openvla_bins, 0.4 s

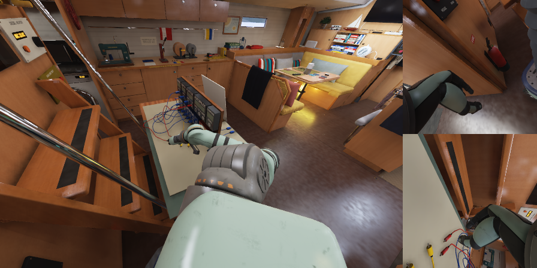R -141 45 732, -14 13 98, -99 8 -15, 11, tips 13 23 104, 13 56 105, 6 37 63. L -251 901 291, -4 75 66, 89 33 -32, 13, tips 13 -21 105, 13 -57 105, 5 -37 62. Base. Head -72 40. Camera 1470, 4 -75 -66

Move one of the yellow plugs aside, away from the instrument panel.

137 120 191 126 145 144 33 128 128 128 128 128 128 128 128 128 128 128 128 128 128 128 40 128 128 128 128 128 128 128 128 128 128 128 128 128 128
